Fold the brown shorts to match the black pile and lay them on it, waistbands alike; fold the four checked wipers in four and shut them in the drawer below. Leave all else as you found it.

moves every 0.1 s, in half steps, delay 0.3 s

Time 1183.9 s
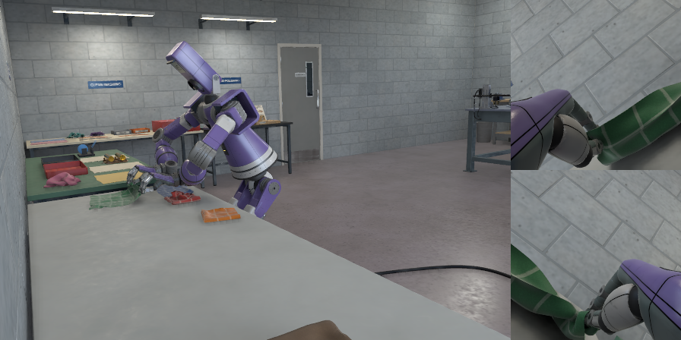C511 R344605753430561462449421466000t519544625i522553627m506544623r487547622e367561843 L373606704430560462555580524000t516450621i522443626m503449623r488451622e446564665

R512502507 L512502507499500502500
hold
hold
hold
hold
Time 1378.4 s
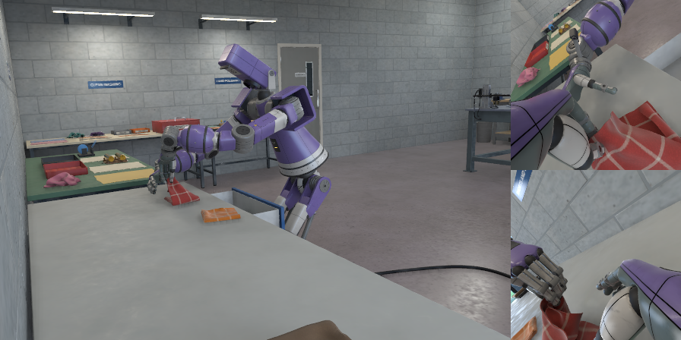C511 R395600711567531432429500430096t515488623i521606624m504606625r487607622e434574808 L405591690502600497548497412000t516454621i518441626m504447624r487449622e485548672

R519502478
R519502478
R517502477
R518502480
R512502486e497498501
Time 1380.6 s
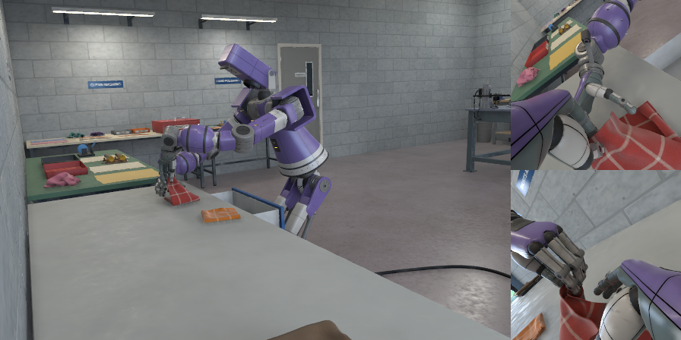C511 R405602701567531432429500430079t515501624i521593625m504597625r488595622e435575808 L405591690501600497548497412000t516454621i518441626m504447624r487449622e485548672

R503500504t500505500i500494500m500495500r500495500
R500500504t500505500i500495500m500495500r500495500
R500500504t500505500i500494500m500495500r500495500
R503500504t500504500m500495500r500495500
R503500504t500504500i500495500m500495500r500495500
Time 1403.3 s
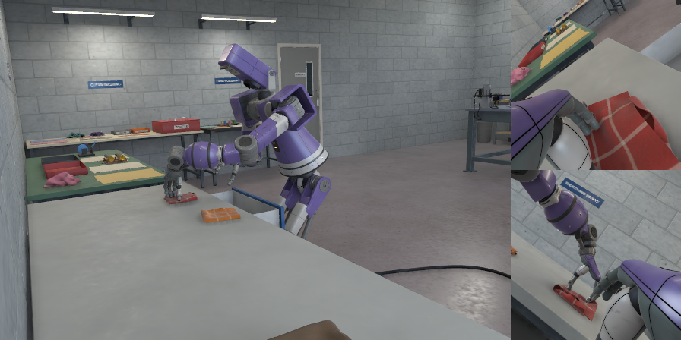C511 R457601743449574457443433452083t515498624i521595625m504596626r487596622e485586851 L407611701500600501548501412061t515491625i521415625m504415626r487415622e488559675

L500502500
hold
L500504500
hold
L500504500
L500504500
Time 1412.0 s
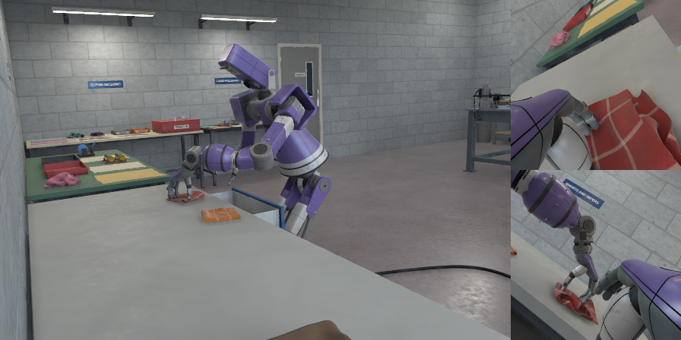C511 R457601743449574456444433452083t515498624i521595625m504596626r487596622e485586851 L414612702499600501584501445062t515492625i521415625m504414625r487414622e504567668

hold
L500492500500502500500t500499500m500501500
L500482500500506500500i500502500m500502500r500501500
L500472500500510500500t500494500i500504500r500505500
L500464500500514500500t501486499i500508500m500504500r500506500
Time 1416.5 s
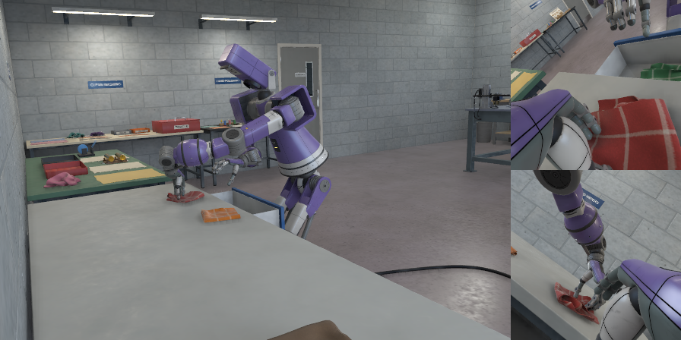C511 R457601743449574456444433452083t515498624i521595625m504596626r487596622e485586851 L410612709500600501497501400044t515483624i521424625m504424625r488423622e476553688

L504504497500476500500m500501500
L505504498498476499500
L506504497498478499500
L506504497500478500500
L506504497500476500500i499500500
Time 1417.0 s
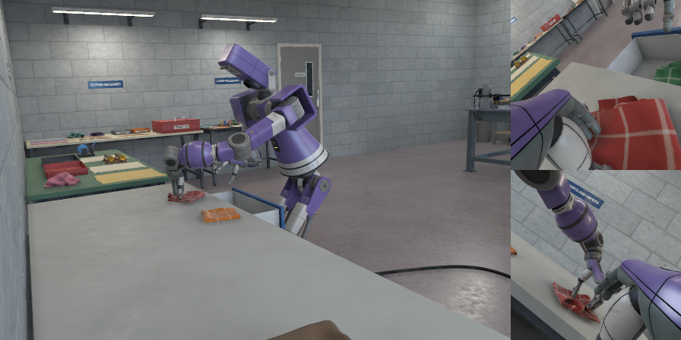C511 R457601743449574456444433452083t515498624i521595625m504596626r487596622e485586851 L411612708500600501517501401044t515483624i521424625m504424625r488423622e483558681

L508504498500476500500m499501501
L509504496500478500500
L509504496500476500500
L508504498498476499500
L510504499498478499500i501500500m501500500
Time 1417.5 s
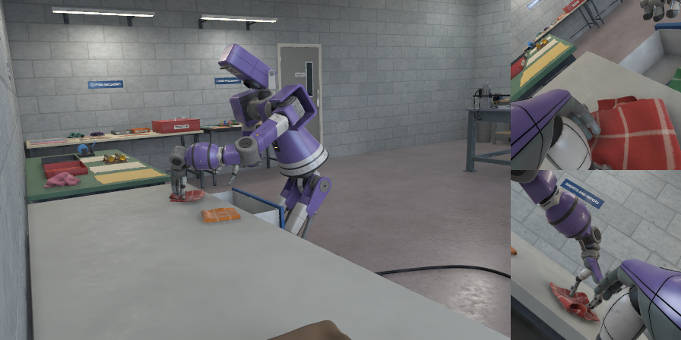C511 R457601743449574456444433452083t515498624i521595625m504596626r487596622e485586851 L412612708500600501536501407044t515483624i520424625m503424625r488423622e491561675

L511506497500478500500
L511506497500478500500i501499501
L511504497498476499500
L513504498498476499500m500501500
L513506498500478500500
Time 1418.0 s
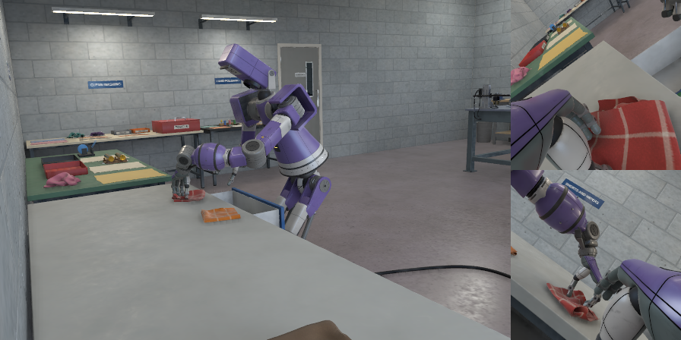C511 R457601743449574456444433452083t515498624i521595625m504596626r487596622e485586851 L415612708499600501555501417044t515483624i521424625m504423625r488423622e498564671

L514506499500478500500
L516504500499476497500i500500499
L519504499499476497500
L519506499500478500500i500501499
L519504499500478500500m500501500
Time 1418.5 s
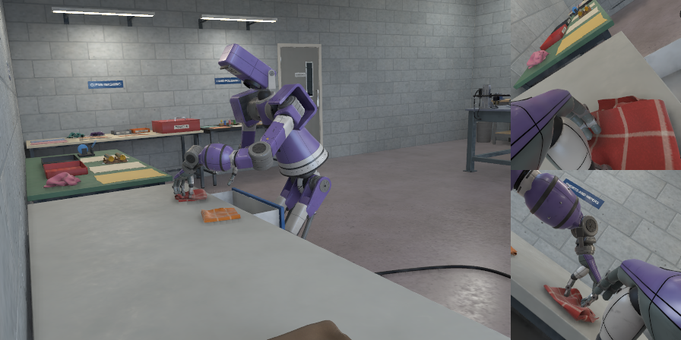C511 R457601743449574456444433452083t515498624i521595625m504596626r487596622e485586851 L418612707499600500572501430044t515483624i521423626m504423625r488423622e504566667

L520504502499478497500
L520504504499478497500
L521504507500482500500i500500501
L522504505500490500500
L521504507
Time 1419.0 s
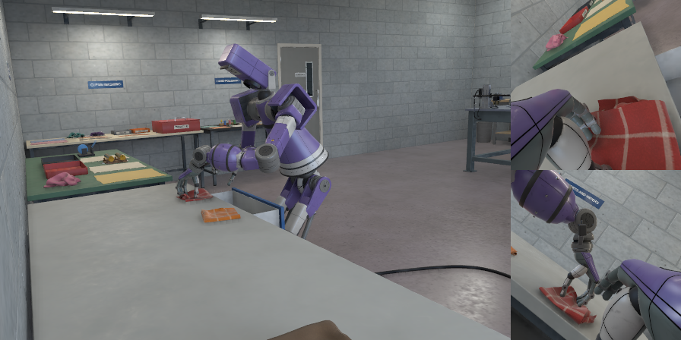C511 R457601743449574456444433452083t515498624i521595625m504596626r487596622e485586851 L423612708499600500585501447043t515483624i521424625m504424625r488423622e511569665

L520504509
L522504510
L524504511t499500500
L524506511
L524504511
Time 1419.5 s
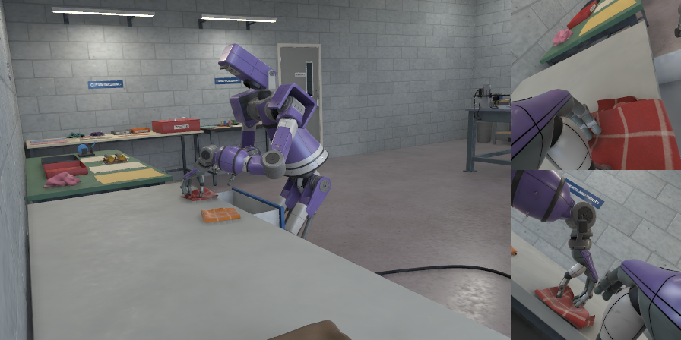C511 R457601743449574456444433452083t515498624i521595625m504596626r487596622e485586851 L428612710498600500587502451043t515483624i521424626m504424625r488423622e517577670

L522504510
L518506510t501500500
L511504506
L505504503i500500499m500500501
hold
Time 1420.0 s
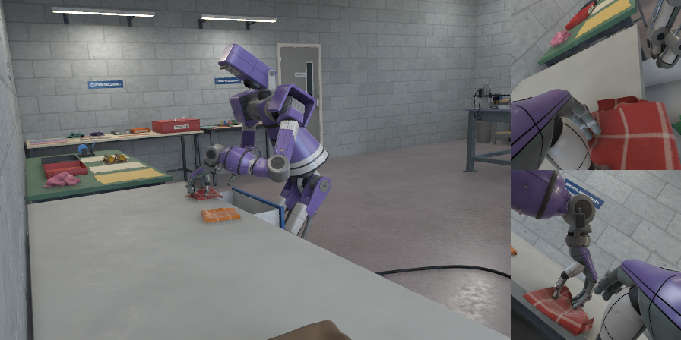C511 R457601743449574456444433452083t515498624i521595625m504596626r487596622e485586851 L433612713498600500587502451043t514483624i521424626m504424625r488423622e521581673

hold
Li500499500m500499500e503512515
R501502498t500501500i500499500m500499500r501499500
R502508492499500502500
R506512485498502504500t501502500m501500500r500497500
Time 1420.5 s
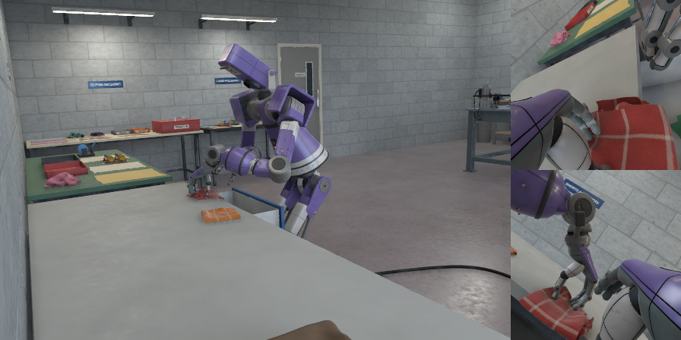C511 R457601743449574456444433452083t515498624i521595625m504596626r487596622e485586851 L434612713498600500587501450043t515483624i521424625m504424625r488423622e522582674

R507516479495504504500t501508501i500496501m501498500
R508520477495506504500t500503500i500498500m500498500r500499500 Li500500501
R507524474494506506500t500502500i500496500m500495500r500497500
R507524474494504506500t500502500m500495500r500496500
R507522474494504506500t500503500i500496500m500495500
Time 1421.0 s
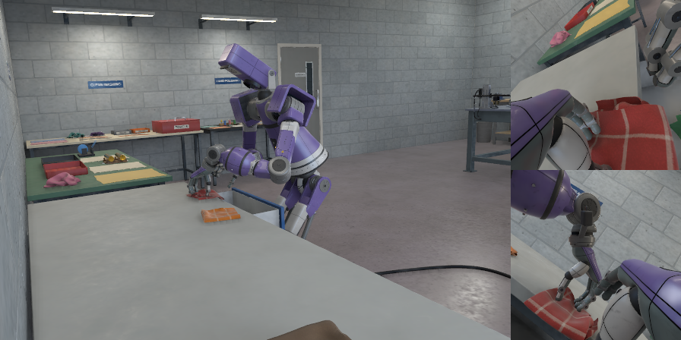C511 R458605738445571456445430455074t515504625i521592626m504594626r487593622e489589846 L434612713499600500587501451044t515483624i521424625m504424625r488423622e522583675

R505522478494506506500t500504500i500496500m500495500r500496500
R503522479494506506500t500503500i500496500r500496500
R498522478496504507500i500499500m500499500r500496500
R493524480496504507500t500512500i500494500m500497500 Lm500499501
R486522479493504508500t500501500i500499500
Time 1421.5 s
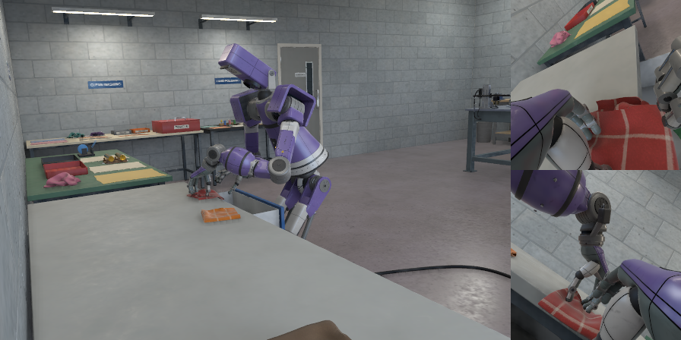C511 R460611732439565455447424462064t515507625i521586626m504586626r488587622e493594838 L434612713499600500587501451043t515483624i521424626m504424625r488423622e522583675

R480520478493504508500t500503500i500498500r500498500
R478516479496502507500t500497500
R475508479498502504500
R474504481 L502504501
R475502484 Li500500499
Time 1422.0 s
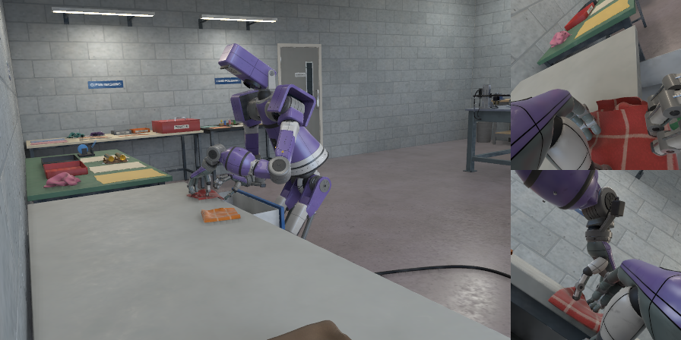C511 R455616726432558455452419467057t515512625i521583626m504583626r488584622e492597831 L434612713499600500587501451043t515483624i521424626m504424625r488423622e522583675

R477502487
R480500491e482502492 Lm500499500
R487500495
hold
hold
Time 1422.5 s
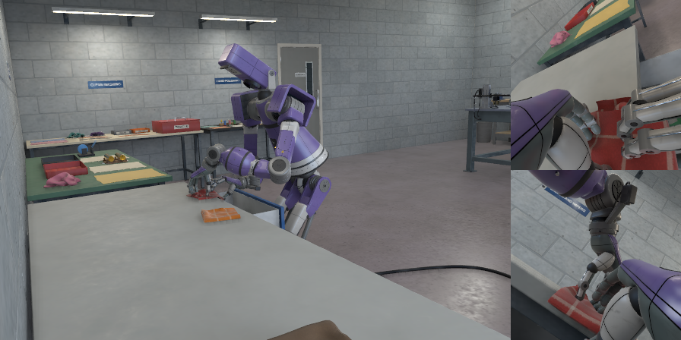C511 R449617722432558455452418468058t515511625i521583626m504583626r488584622e488598827 L434612713499600500587501451043t515483624i521424625m504424625r488423622e522583675

Li500500501
hold
Rr500497500
Rt500509499i500495499m500497499
Rt500501500i500498500m500498500
R500498500t500506500i500496500m500497500
Rt501515498i500491499m500494499r500496500
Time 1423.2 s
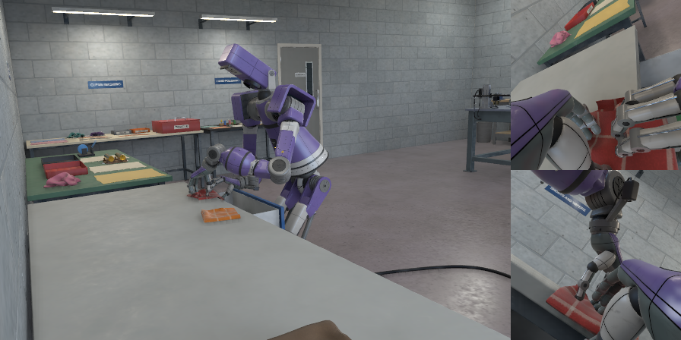C511 R448617722432558455452418468054t515513625i521581625m504583625r488581622e488598826 L434612713499600500587501451044t515483624i521424626m504424625r488423622e522583675

Rt500502500i500497500m500496500 Lm501499501
R500500500t500507499i500495500m500496500r500494500
Rt499493501i500502501m500500501r500499500
Rt500498500i500501500r500497499
R500498500i500499500m500498500 Lm500499500
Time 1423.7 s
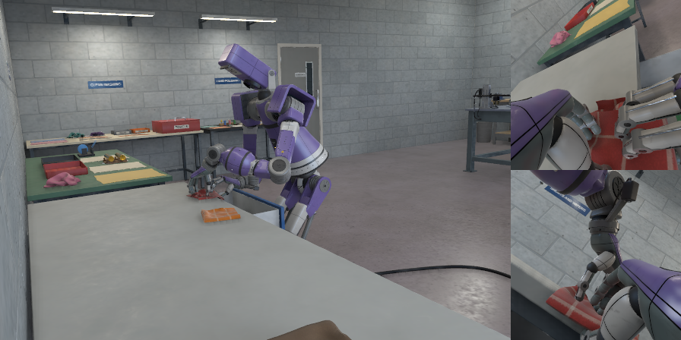C511 R448616722432558455452418468039t515522624i521575625m504576625r488577622e488598826 L434612713499600500587501451044t515483624i521424626m504424625r488423622e522583675

Rt500504500i500495500m500495500r500495500
R500498500m500495500
Rt500504500i500498500m500499500r500495500 Li501499499
Rt501512498i500493499m500497499r500495500
Rt500502500i500497500m500498500r500498500
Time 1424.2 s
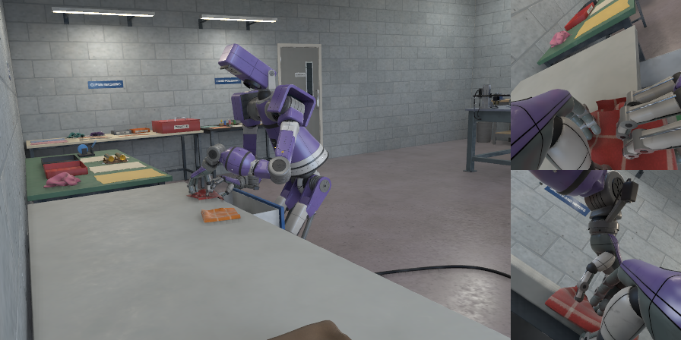C511 R448616722432558455452418468034t515523624i521571626m504572625r488571622e488598826 L434612713499600500587501451044t515483624i521424626m504424625r488423622e522583675

Rt501511497i500492498m500495499r500496500
R500498500t499497501i500501500m500497500r500501500
Rt500504500i500497500m500499500r500496500 Li500500501m499500501
Rt500507498i500496499m500499499 Li499500501
Rt501512496i500492498m500497499r500496500
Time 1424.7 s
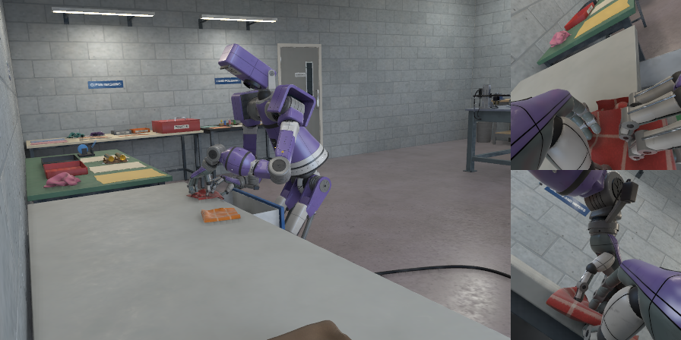C511 R448616722432558455452418468019t516532623i521564624m504568625r488566622e488598826 L434612713499600500587501451044t515483624i522423625m504423625r488423622e522583675

Rt502518494i499489497m500494499r500497500
R500498500t502517494i499490497m500494499
Rt502519491i499487495m500493498r500498500
R500500500t502518491i500485494m500494498r500497500
Rt502518491i500484494 Lm501499500
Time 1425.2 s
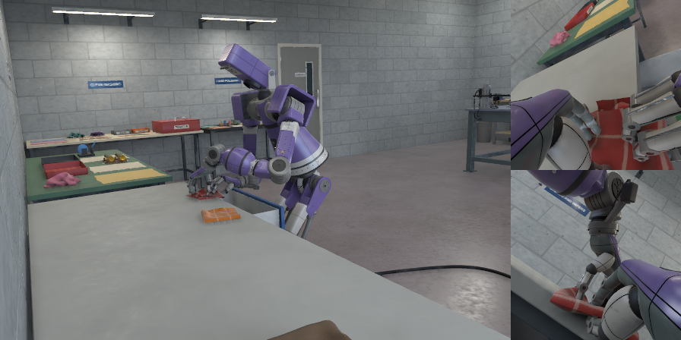C511 R448615722432558455452418468002t516544620i520559624m504562624r488561622e488598827 L434612713499600500587501450044t515483624i521424626m503424626r488423622e522583675

R500500500t502519491i500483494m500494498r500497500
Rt502519490
R500500500t502520490i498481493m500493498r500498500
R500500500r500498500
R500500500t502521489i498480492m500493497r500498500
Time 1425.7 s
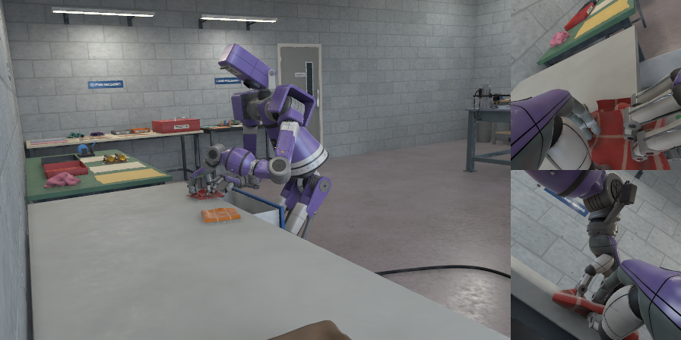C511 R448615722432558455452418468000t517546620i522559624m504560623r488558622e488598827 L434612713499600500587501450044t515483624i521424626m504424625r488423622e522583675

Rm501493497r500498500
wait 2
Ri501479492r500499499
hold
Rt503522488m500492497r500499500
Rr500499500
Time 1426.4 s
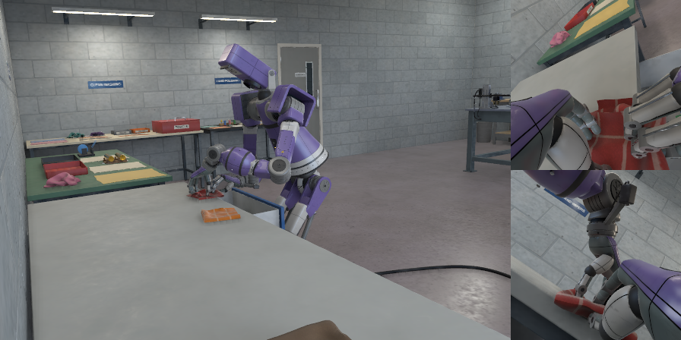C511 R448614722432558455452418468000t516546620i520559625m504559624r488555622e488598827 L434612713499600500587501450044t515483624i521424626m504424625r488423622e522583675

Rm500492497
Rt502523488r500499500
Ri496480491m501492497 L501502498t499500500
Rr500499500 L501494498m499500500
Rt502523488r500498500 L500484500500502500500e493502505
Ri491482492m500492497 L498468499500506500500t501500500e487504511
L500456500500508500500t501500500e482504515
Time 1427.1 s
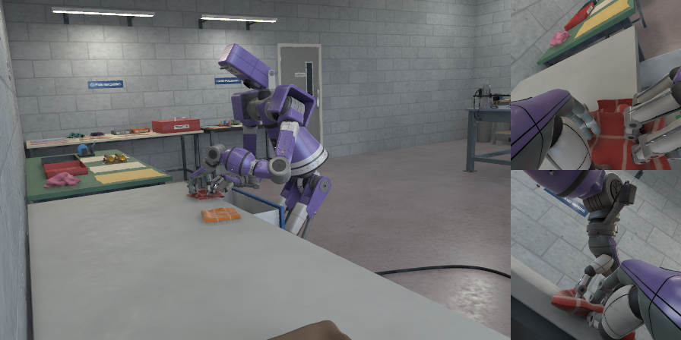C511 R448614722432558455452418468000t518547621i527557625m504558624r487554622e488598827 L434612713499600500587501450044t515483624i521424626m504423625r488423622e522583675

Ri494480492 L500452500500508500500m501500500e478504515
Ri499477490 L500456500500510500500e477498508
R500500500t504522488i496478490m501491496 L499466497500510500500
R500498500501498498500t503522488i492480491m501490496r500498500 L501476494501512498500
R500494500502498496500 L504484484502512501500
